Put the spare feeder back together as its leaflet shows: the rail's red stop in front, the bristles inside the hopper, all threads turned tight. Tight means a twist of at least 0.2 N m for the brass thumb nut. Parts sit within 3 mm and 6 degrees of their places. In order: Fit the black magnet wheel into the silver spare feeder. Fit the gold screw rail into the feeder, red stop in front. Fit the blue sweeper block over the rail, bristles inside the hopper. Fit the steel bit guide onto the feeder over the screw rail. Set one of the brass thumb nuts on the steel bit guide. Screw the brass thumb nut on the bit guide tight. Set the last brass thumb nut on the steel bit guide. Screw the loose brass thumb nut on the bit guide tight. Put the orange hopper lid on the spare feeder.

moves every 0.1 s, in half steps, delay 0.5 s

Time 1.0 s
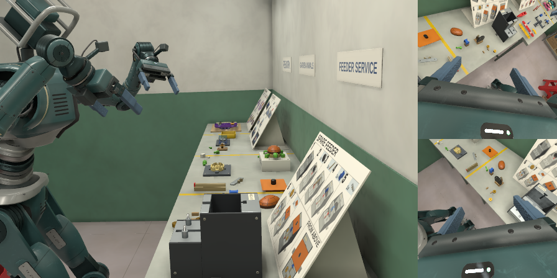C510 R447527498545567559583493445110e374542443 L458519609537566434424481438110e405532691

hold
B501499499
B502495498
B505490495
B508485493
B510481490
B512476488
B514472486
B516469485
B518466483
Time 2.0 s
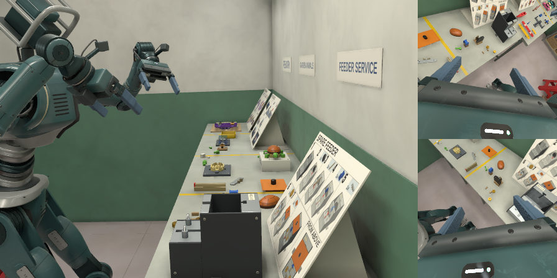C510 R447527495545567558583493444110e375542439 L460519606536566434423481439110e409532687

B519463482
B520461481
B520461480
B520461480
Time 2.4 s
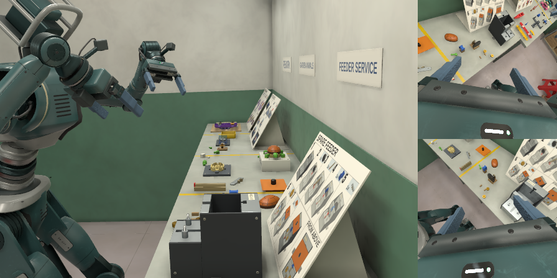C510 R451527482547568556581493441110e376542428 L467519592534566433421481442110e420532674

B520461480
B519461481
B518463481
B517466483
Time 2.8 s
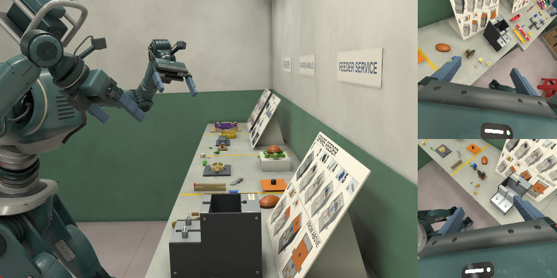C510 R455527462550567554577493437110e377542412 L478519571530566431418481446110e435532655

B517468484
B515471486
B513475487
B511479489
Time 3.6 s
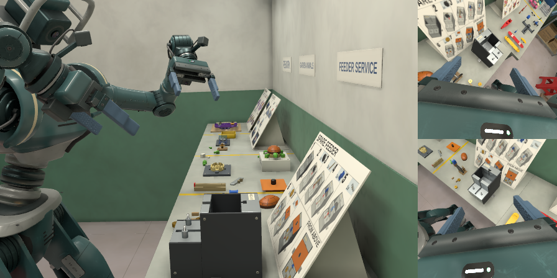C510 R460527424555567549571493429110e377542383 L493520530523566429413481455110e458532619

hold
hold
hold
hold
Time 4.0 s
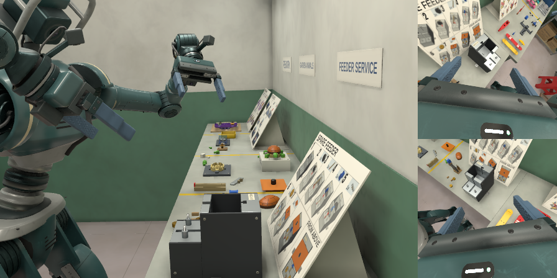C510 R460527416557567548569493428110e377542378 L496520521521566428412481456110e462532613

L505524510500504498460
L509552520500510496460
L516584531502518494460
L520602539502522492460
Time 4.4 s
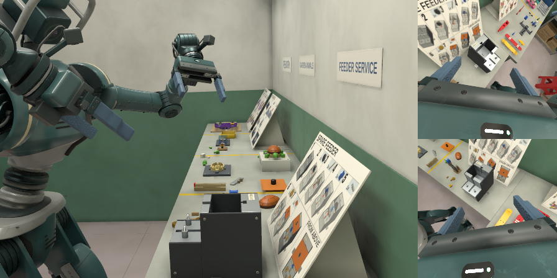C510 R460527415557567547569493428110e377542378 L496519521521566428412481457110e462532613

L520614543502524492460
L520618545502524492460
L522620545502524492460
L522620545500524492466
L522622547499526490500
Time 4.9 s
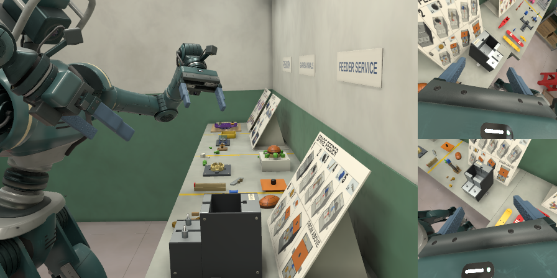C510 R460527415557567547569493428110e377542378 L498532525517566427408485465084e454540618

L520620545499526490500
L518612541499524490500
L518604539500522492500
L514582531502516494500
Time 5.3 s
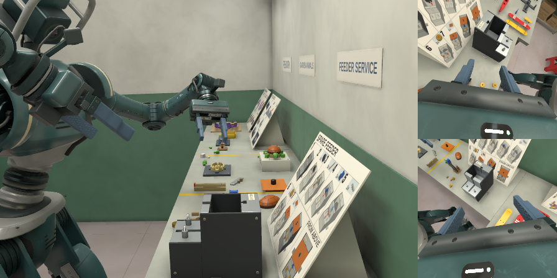C510 R460527415557567547569493428110e377542378 L503553533510565425403489478053e446545622

L511556521502512494500
L505530512
hold
hold
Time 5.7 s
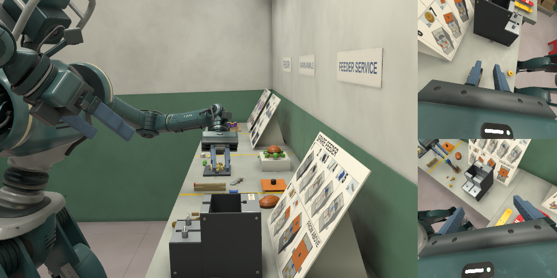C510 R460527415557567547569493428110e377542378 L507577543501564423400496496028e442553621

L502498500500500500500
hold
L500500498
L498502498
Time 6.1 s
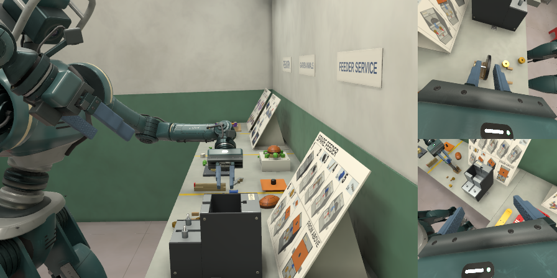C510 R460527415557567547569493428110e377542378 L509590548496564424400500505028e442556618

L494512492500498500500
L489522485
L491532478
L495534478
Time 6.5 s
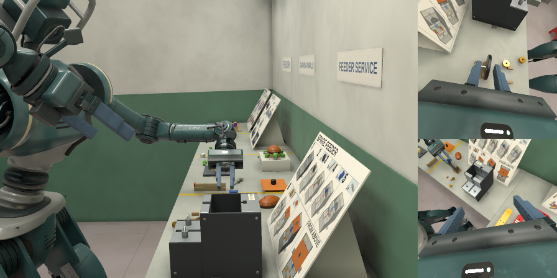C510 R460527415557567547569493428110e377542378 L510590548496564424400500505028e442556618

L499532482
L499524486
L500514494
hold
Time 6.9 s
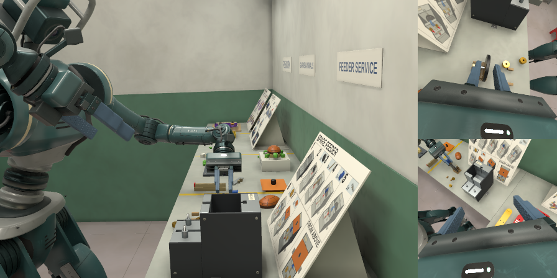C510 R460527415557567547569493428110e377542378 L508593546497564424400500504028e441557618

hold
hold
L500500500500500500472
hold
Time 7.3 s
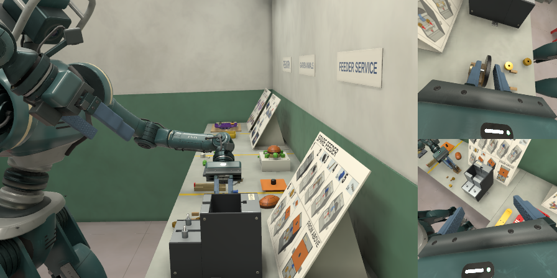C510 R460527415557568547569493428110e377542378 L508600542497564424400500504028e442560615

hold
hold
hold
hold
hold
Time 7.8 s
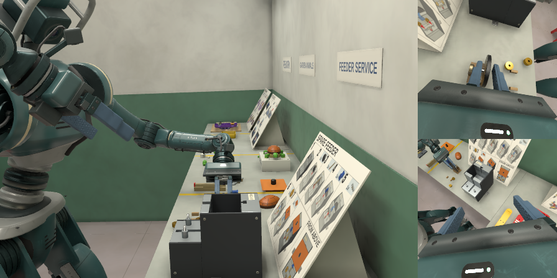C510 R460527415557567547569493428110e377542378 L508600542497564424400500504019e442560615

hold
L500474500
L502448494
L502430470
L503428442
L503430410
L504434394
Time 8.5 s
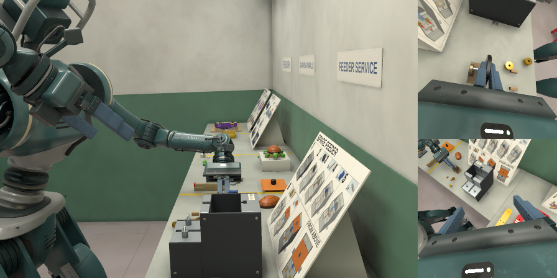C510 R460527415557567547569493428110e377542378 L508600542497564424400500504007e442561615

L503438400
L504440418
L503444436
L503450444500500498500
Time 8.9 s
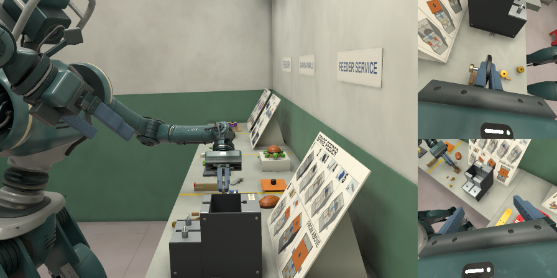C510 R460527415557568547569493428110e377542378 L508586534497565424400500504007e447558613

L503442442
L503432434
L503438438
L503452444
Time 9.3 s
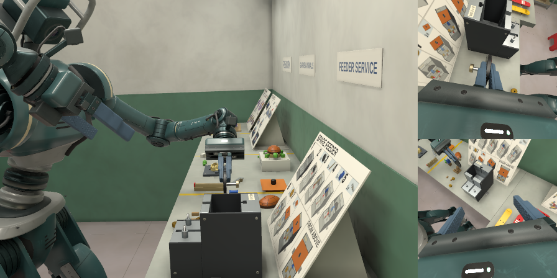C510 R460527415557568547569493428110e377542378 L509573515496564424400499504007e457557603

L503466434
L502478418
L502496416
L502514426
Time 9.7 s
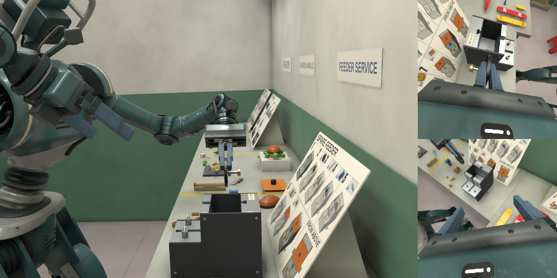C510 R460527415557568547569493428110e377542378 L509562504496565424400500505007e464554597

L502530432e505514444
L503540434
L499546448
L498542470
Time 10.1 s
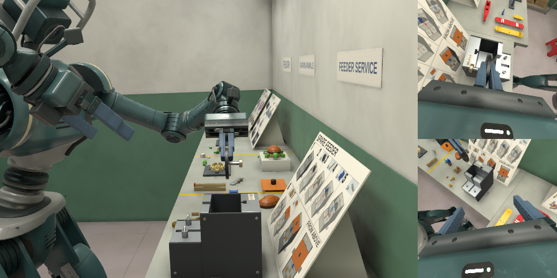C510 R460527415557568547569493428110e377542378 L510554487496565424400500505007e472550582

L499526488
hold
hold
hold
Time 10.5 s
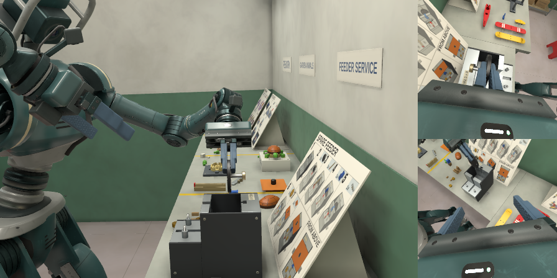C510 R460527415557568547569493428110e377542378 L511561473496565424400499505007e472553572

L500502502
L500506502498502502500
L498518502
L498526500
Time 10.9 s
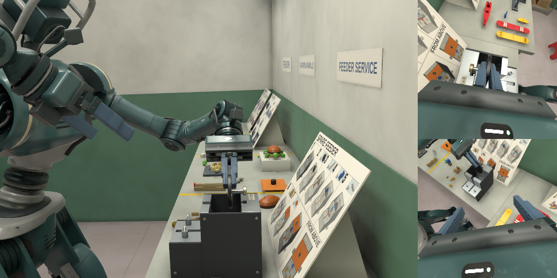C510 R460527415557568547569493428110e377542378 L511566471496564424400500504007e472554571

L500526500
L500518500
L500510500
hold
hold
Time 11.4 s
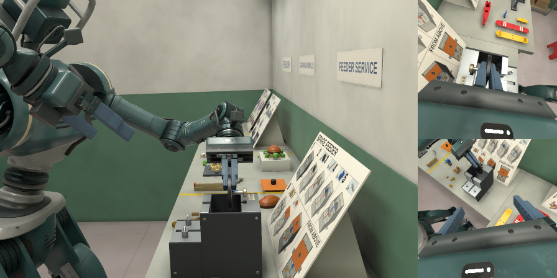C510 R460527415557567547569493428110e377542378 L510568471495564423400499505007e471556571

hold
L500512500
L500526500
L498542500
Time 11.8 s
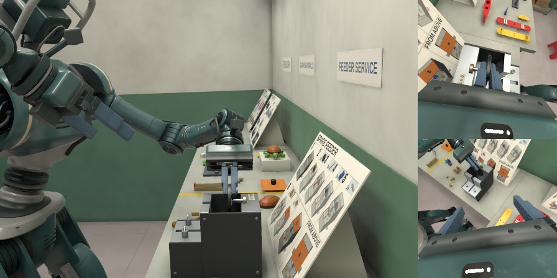C510 R460527415557567547569493428110e377542378 L510572471495564423400499505007e470557571

L498544498
L498540498
L498530498
L498522498
L498514498
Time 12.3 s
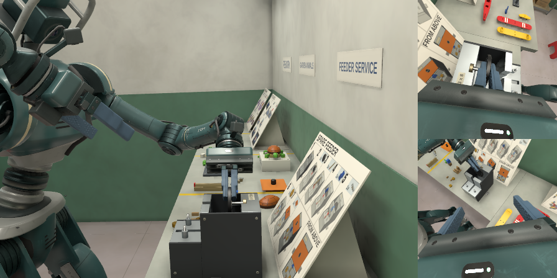C510 R460527415557567547569493428110e377542378 L511575471495564423400499505007e469558571

L498508498
hold
hold
L498506498500500502510
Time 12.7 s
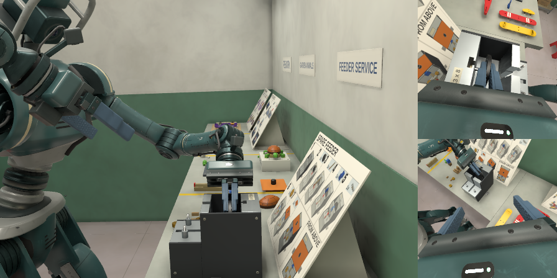C510 R460527415557568547569493428110e377542378 L511582471496564423400499505007e468561571

L498506498500500502509
hold
hold
L500488508
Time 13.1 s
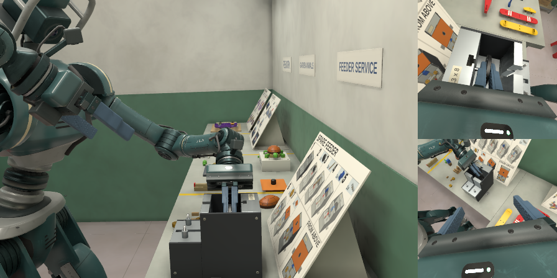C510 R460527415557568547569493428110e377542378 L511584471496564423400500505007e467561571

L503470520
L502448540500496500500
L497438560502486500500
L490440585502474500516
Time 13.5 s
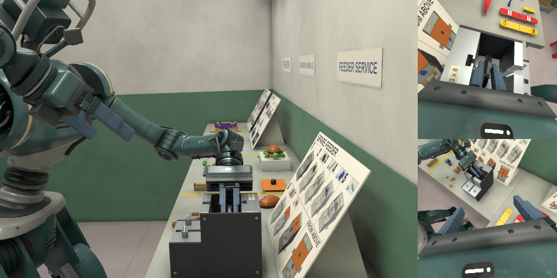C510 R460527415557567547569493428110e377542378 L510584471496564423400499505017e467562571

L486456609500464500500e462502608
L482482617500460500500
L484502611500462500500
L485514595500470500500
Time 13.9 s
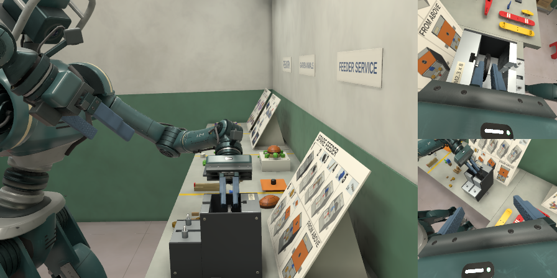C510 R460527415557567547569493428110e377542378 L510575478499564423400499501016e467559578

L488520579500476500500
L490524581500474500500
L491528601500470502500
L492532619502466502500
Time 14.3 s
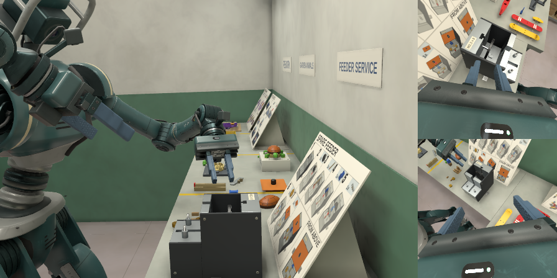C510 R460527415557567547569493428110e377542378 L507570501519565426403500474032e458559601

L497534628502462500500
L500532616500466500500
L501526598500472500500
L502522584500476502500
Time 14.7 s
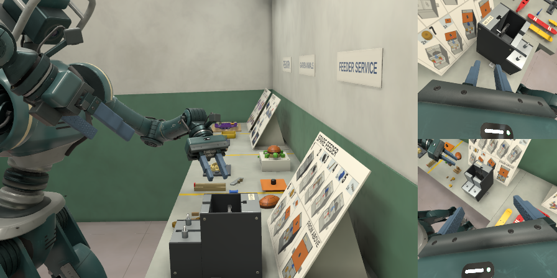C510 R460527415557567547569493428110e377542378 L504575519533565431410499456032e444557616

L502522586502476502500
L501524596502474500500
L495526604502470500500
L489528603500470500500
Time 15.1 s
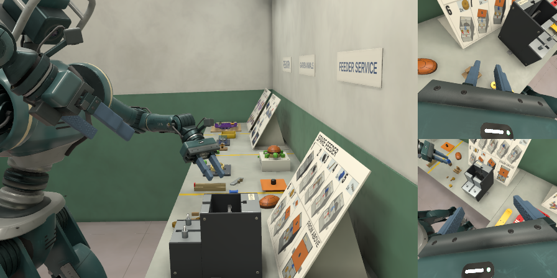C510 R460527415557567547569493428110e377542378 L503580541547565441422499437032e430549629

L488520573500478500500
L488512545500486502500
L492508530500490502500
L491508528500490500500
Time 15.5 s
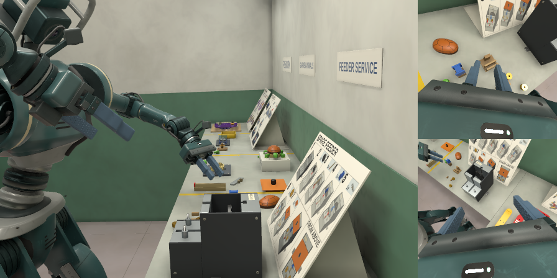C510 R460527415557567547569493428110e377542378 L504586563559566453437500422032e419529638

L492508530500490500500
L492508530500490500500
L493508528500490500500
L493508526500492500500
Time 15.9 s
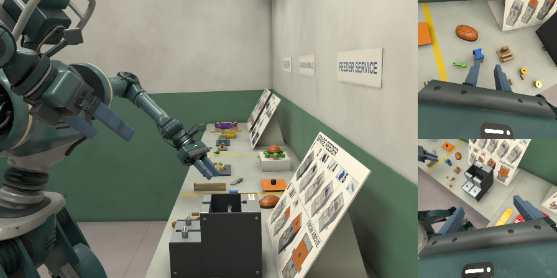C510 R460527415557567547569493428110e377542378 L501589573563566460446500416032e419515640

L491508524500492500500
L489508527502492500500
L489506525502492500500
L489508527500492500500
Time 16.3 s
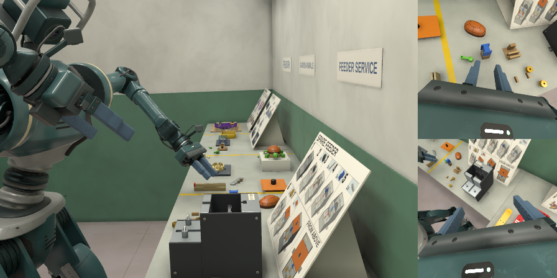C510 R460527415557567547569493428110e377542378 L500590580566566464452500412032e418511640

L488510533500490500500
L484510543502486500500
L481510549502484500500
L479512549500484500500
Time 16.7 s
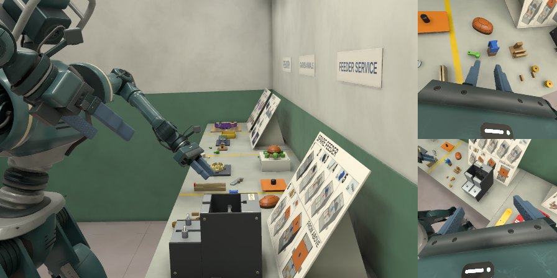C510 R460527415557567547569493428110e377542378 L498592586568567469458500409032e412512640

L473514561500480502500
L464514580500474502500
L462510582500472500500
L468506570500476500500
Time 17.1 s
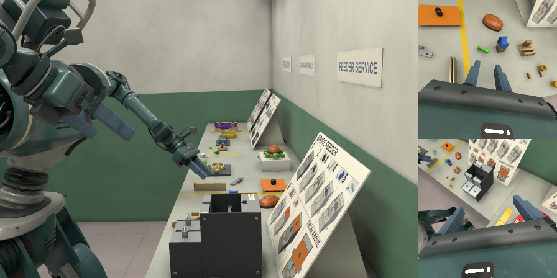C510 R460527415557567547569493428110e377542378 L495593593570567474465500406032e406514641

L480502543502484500500e459512490
Le480510495
L500500504
hold
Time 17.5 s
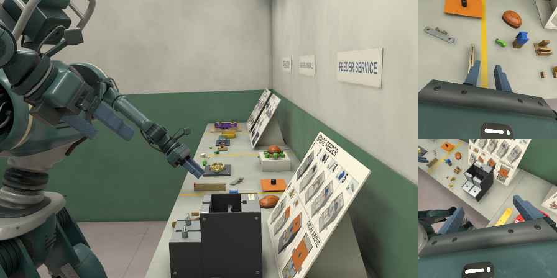C510 R460527415557567547569493428110e377542378 L488596609573567487483500401032e391517640

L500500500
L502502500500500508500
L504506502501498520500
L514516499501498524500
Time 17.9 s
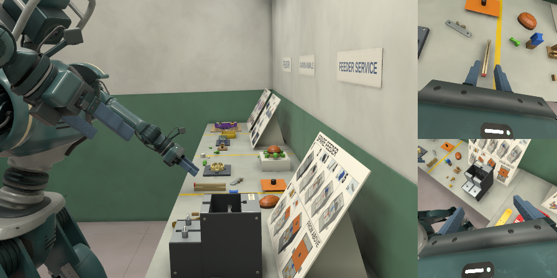C510 R460527415557568547569493428110e377543378 L485597614574567493490500400032e385519639

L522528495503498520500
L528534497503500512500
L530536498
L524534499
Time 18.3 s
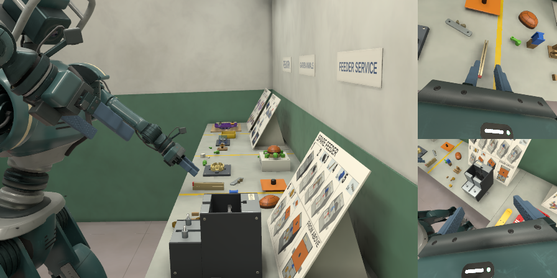C510 R460527415557567547569493428110e377542378 L485597615570571494491500400032e390515640

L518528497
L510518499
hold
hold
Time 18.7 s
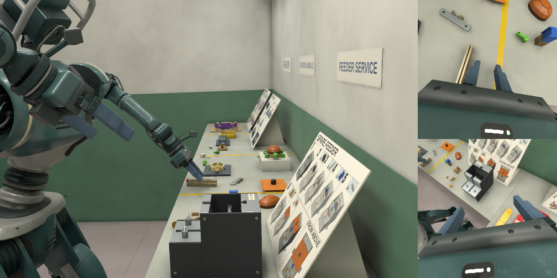C510 R460527415557567547569493428110e377542378 L490603614563578495491500400032e399515641

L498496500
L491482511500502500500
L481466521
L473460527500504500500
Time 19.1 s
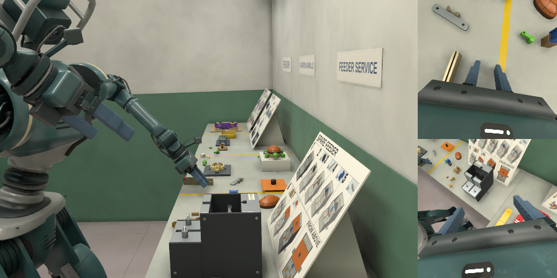C510 R460527415557568547569493428110e377542378 L493608614563578495491500400032e406518641

L470462530498506500500
L462470540498506502500
L454480548498506502500
L462490540500506500500e484452493
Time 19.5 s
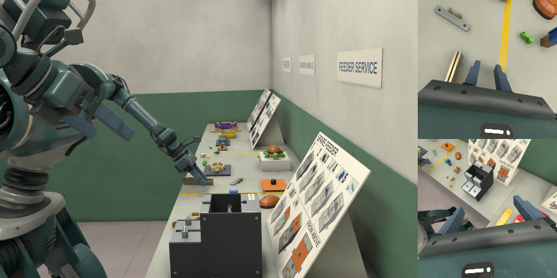C510 R460527415557568547569493428110e377542378 L491604616563578494490500400032e402516641

L475496527e494470494
L481500519498502500500
L481502517e538448492
L483500519502500500500e544448490
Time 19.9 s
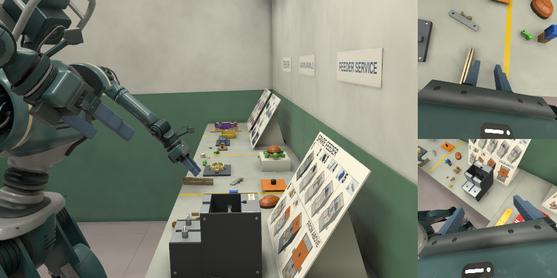C510 R460527415557567547569493428110e377542378 L484597624562578491486500401032e395505640

L485500519502502500500e532462490
L481500521500502500500e528470491
L473500525498502500500
L473500525498502500500
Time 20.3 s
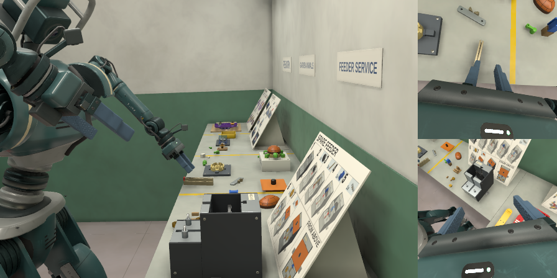C510 R460527415557568547569493428110e377542378 L479597629562578490484500401032e397497638

L485500515
hold
hold
L514516499
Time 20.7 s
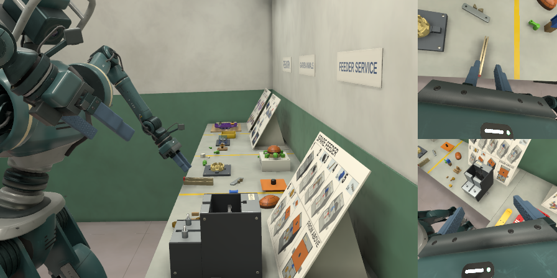C510 R460527415557568547569493428110e377542378 L475596633562578489483500402032e404489636

L530532496500502500500
L540540494
L538540496
L530536496
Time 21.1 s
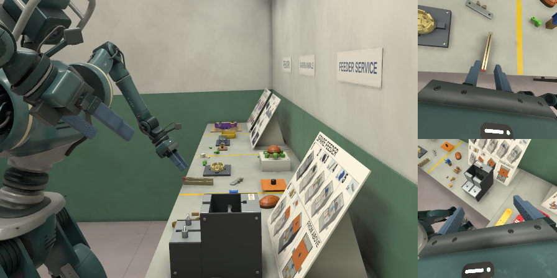C510 R460527415557567547569493428110e377542378 L474596635562578488482500402032e406488635

L520528497
L510516497
L504508500
hold
